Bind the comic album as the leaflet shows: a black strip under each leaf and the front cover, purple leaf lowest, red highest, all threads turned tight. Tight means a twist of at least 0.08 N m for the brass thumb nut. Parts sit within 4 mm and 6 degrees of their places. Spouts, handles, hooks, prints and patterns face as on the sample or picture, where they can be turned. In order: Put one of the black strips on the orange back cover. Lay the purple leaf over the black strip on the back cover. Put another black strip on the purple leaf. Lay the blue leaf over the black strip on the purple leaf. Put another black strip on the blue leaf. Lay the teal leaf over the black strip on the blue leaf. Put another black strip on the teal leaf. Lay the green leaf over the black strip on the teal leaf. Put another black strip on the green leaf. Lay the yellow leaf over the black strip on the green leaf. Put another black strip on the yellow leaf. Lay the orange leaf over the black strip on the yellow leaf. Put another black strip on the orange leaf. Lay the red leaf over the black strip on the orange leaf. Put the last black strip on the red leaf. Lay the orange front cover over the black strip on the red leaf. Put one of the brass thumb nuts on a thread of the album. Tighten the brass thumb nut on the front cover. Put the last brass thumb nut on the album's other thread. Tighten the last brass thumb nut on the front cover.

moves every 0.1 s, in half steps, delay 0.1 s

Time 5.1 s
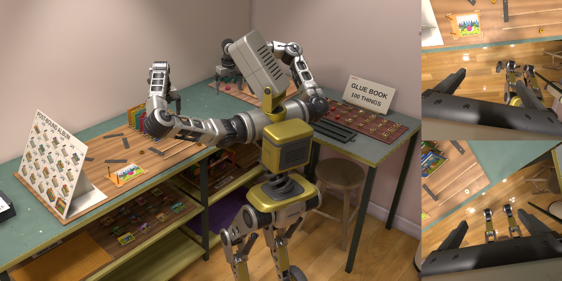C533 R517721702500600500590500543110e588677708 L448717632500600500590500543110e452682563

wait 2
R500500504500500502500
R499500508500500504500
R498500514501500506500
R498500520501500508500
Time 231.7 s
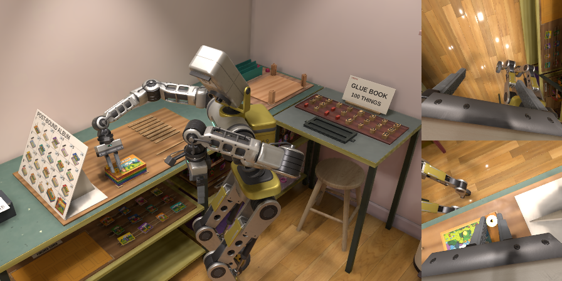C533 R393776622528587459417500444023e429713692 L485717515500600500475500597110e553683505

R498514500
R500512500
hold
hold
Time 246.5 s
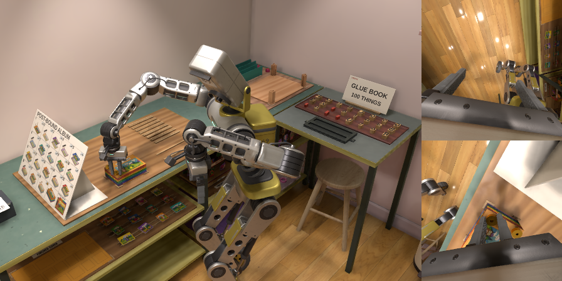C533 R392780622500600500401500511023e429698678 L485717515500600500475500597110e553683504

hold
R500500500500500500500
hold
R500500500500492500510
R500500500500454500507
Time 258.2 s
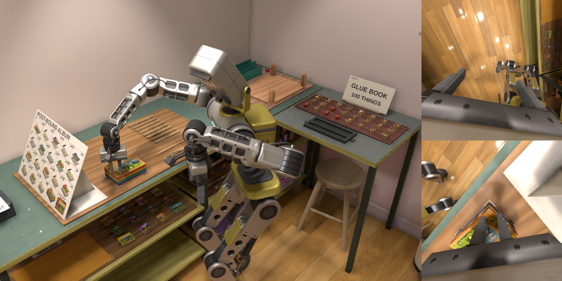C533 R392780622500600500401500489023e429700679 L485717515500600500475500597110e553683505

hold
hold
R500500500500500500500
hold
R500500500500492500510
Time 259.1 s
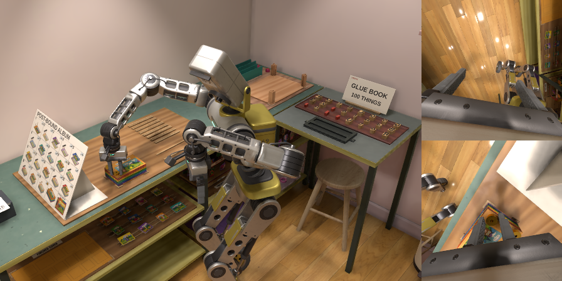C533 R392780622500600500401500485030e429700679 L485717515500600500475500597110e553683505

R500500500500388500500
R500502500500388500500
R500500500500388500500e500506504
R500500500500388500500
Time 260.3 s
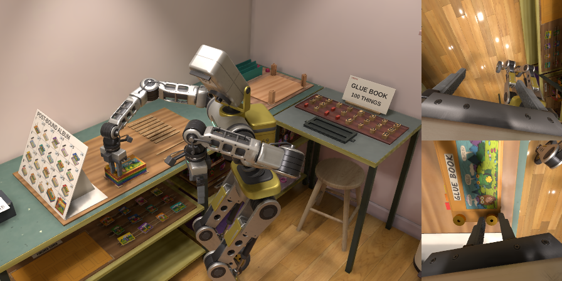C533 R392780622500600500588500453030e428707683 L485717515500600500475500597110e553683504

R500500500500388500500
R498500500500388500500
R500500500500388500500e500500500
R500500500500388500500
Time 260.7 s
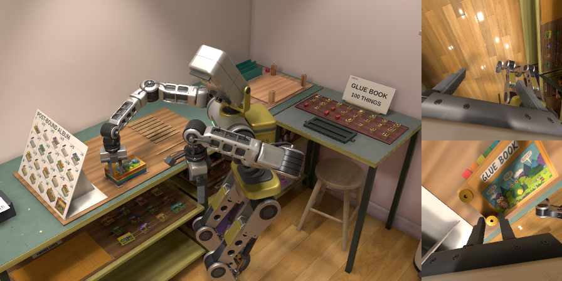C533 R392780622500600500594500533030e428709683 L485717515500600500475500597110e553683505

R500500500500388500500
R500500500500388500500
R500500500500388500500
R500500500500388500500
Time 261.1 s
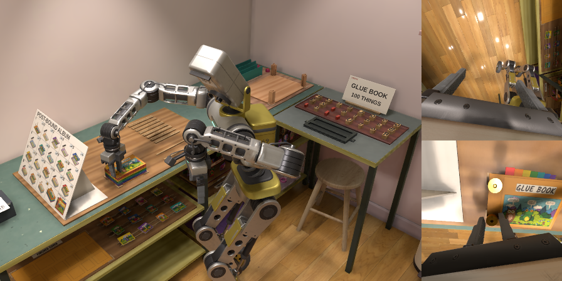C533 R392780622500600500539500592030e428710684 L485717515500600500475500597110e553683504

R500500500500388500500
R500500500500394500500
R500500500500432500500
R500500500500480500486
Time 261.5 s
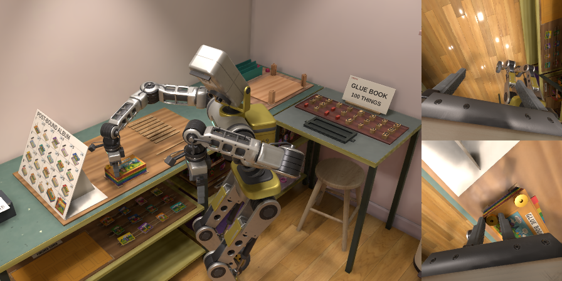C533 R392780622500600500459500591030e428712684 L485717515500600500475500597110e553683504

R500500500500540500500e500492498
R500500500500588500500
R500500500500608500500
R500500500500612500500
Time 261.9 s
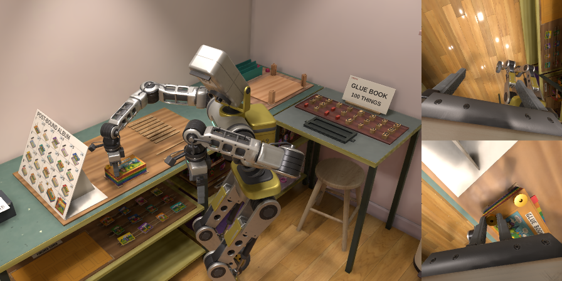C533 R392780622500600500479500598023e428711684 L485717515500600500475500597110e553683504

R500500500500612500492
R500500500500612498500e500490496
R500500500500612498500
R500500500500612500500
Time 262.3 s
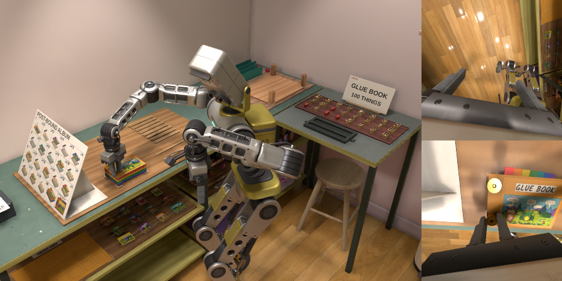C533 R392780622500600500558500581023e428710683 L485717515500600500475500597110e553683504

R500500500500612500500
R500500500500612500500
R500500498502612500500e501490494
R500500498500612500500
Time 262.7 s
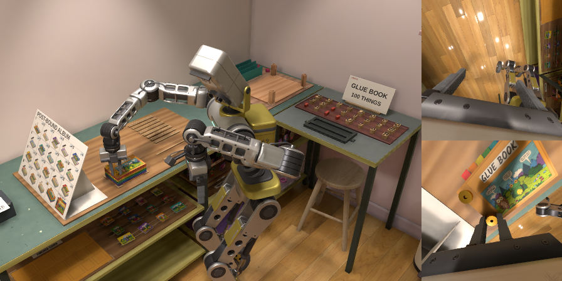C533 R392780623500600500599500512023e428709683 L485717515500600500475500597110e553683505

R500500500500614500500
R500500500500614500500e501486494
R500500500500612500500
R500500500500612500500
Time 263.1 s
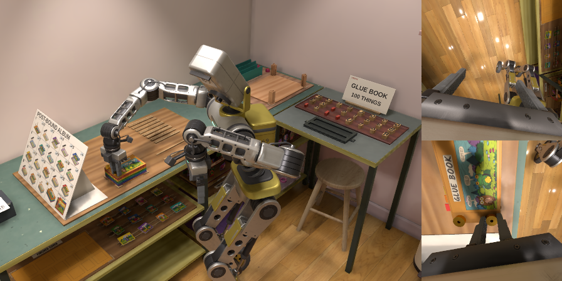C533 R392780622500600500575500434023e428706682 L485717515500600500475500597110e553683504

R498500500500612498500
R498500500500612498500
R498500500500612500500
R500500500500612500500
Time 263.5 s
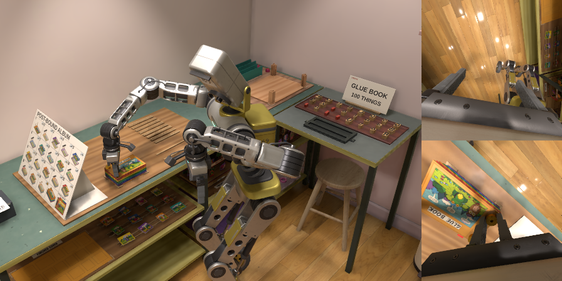C533 R392780622500600500502500400023e428705681 L485717515500600500475500597110e553683504

R500500500500612500500e501486492
R500500500502612500500
R500500500500612500500
R500500500500612500500
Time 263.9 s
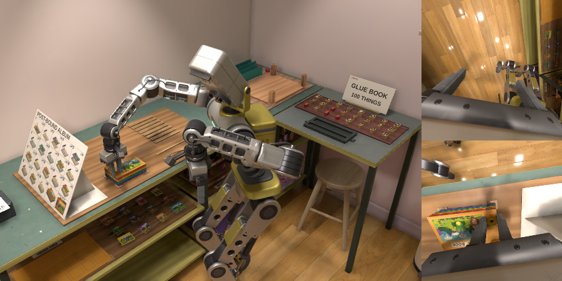C533 R392780622500600500427500432023e428702680 L485717515500600500475500597110e553683505

R500500500500612500500
R500500500500606500505
R500500500500568498500e501488490
R500500500500520498510
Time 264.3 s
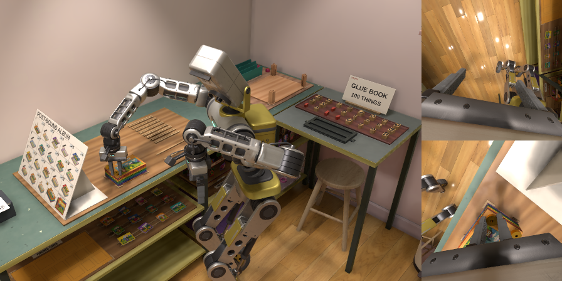C533 R392780622499600500400500506023e429700679 L485717515500600500475500597110e553683505

R500500500500462500507
R500502500500414500500
R500500500500392500500
R500500500500390500500
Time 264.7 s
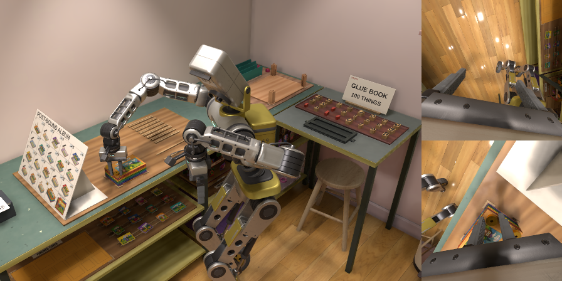C533 R392781622500600500401500486030e429700679 L485717515500600500475500597110e553683504

R502500500500390500500
R500500500500388500500
R500500500500388500500
R500500500498390500500
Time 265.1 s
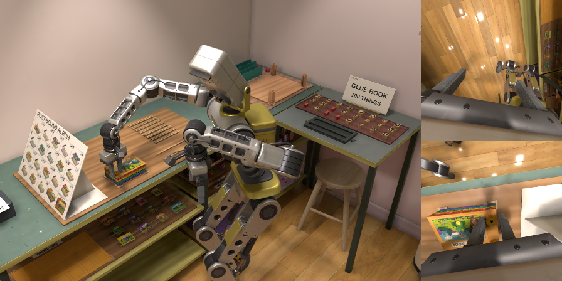C533 R392780622500600500443500418030e428703680 L485717515500600500475500597110e553683504

R500500502498390502500
R500500500500388502500e501504506
R500500500500388500500
R498500498500396500500
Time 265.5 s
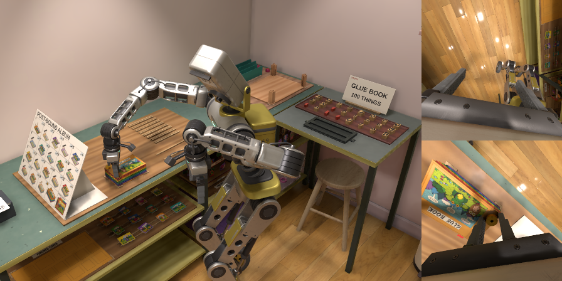C533 R392781623500600500522500402030e428705682 L485717515500600500475500597110e553683504

R498500500500434500500
R500500502500480500486
R500500500500532500500
R500500500500570500500
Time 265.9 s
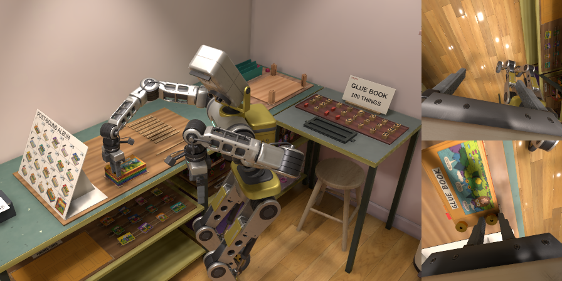C533 R392780622500600500566500425023e428707682 L485717515500600500475500597110e553683505

R500500500500588500500e502488498
R500500500500592500492
R500500500500592500500
R500502500500592500500
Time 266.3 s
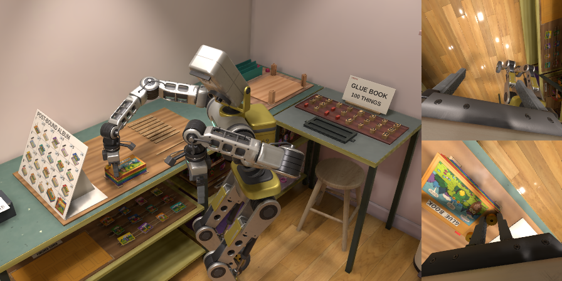C533 R392780622500600500513500401024e428705682 L485717515500600500475500597110e553683505

R502502500500592498500
R502500498500592498500
R500500500500592500500e501486492
R498500500500586500500
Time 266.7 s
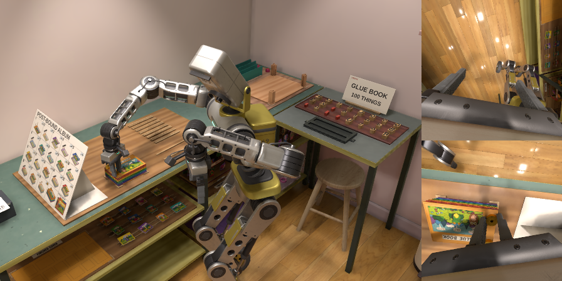C533 R392781622500600500448500414024e428704681 L485717515500600500475500597110e553683505

R500500500500554500500
R500500500500520500500
hold
hold
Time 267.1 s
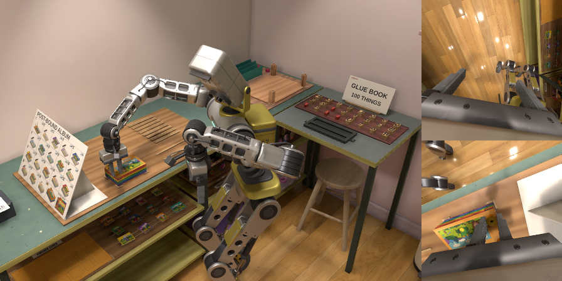C533 R392781622500600499418500442023e428702680 L485717515500600500475500597110e553683505

R500500500500536500500
R500500500502574500500
R500500500502590500500
R500500500500586500500
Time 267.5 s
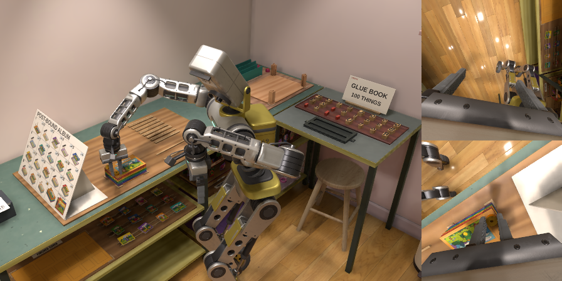C533 R392781622500600500406500465024e429701680 L485717515500600500475500597110e553683505

R500500500500554500500
R500500500500520500500
hold
hold
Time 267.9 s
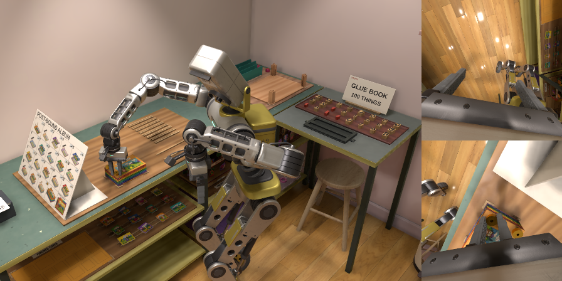C533 R392781622500600500400500505023e429700679 L485717515500600500475500597110e553683505

R500500500500502500511
hold
hold
hold
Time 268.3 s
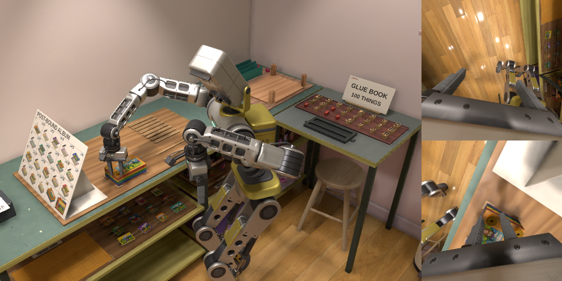C533 R392781622500600500400500506034e429700679 L485717515500600500475500597110e553683505

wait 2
R500484500
R504468502500500500536
R523450509
R546440517
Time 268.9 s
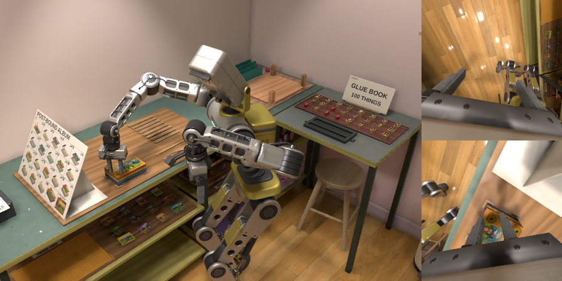C533 R392777623499600500400499506045e429698680 L485717515500600500475500597110e553683505

R566440524e527444547
R571448526
R558462523
R539478515
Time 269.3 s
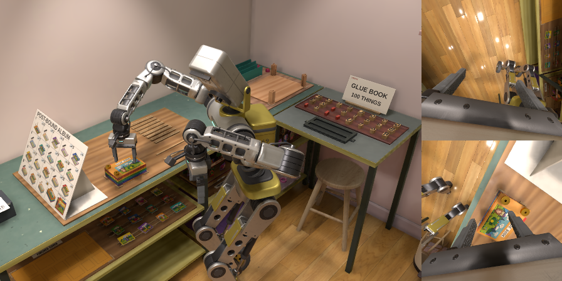C533 R404765627499600500400499506070e434687689 L485717515500600500475500597110e553683505

R519490506
hold
hold
hold
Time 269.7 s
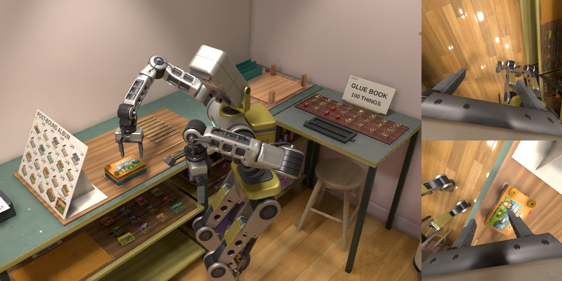C533 R410762629499600500400499506070e436685693 L485717515500600500475500597110e553683505

hold
hold
hold
hold
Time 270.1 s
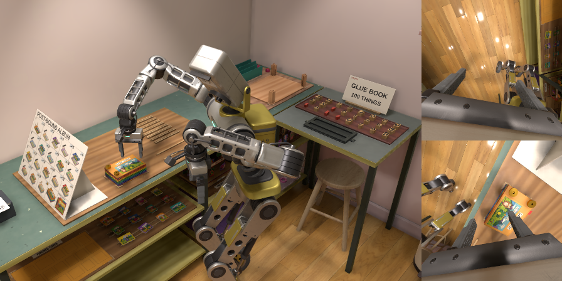C533 R410762629500600500400500506070e436685693 L485717515500600500475500597110e553683505

hold
hold
hold
hold
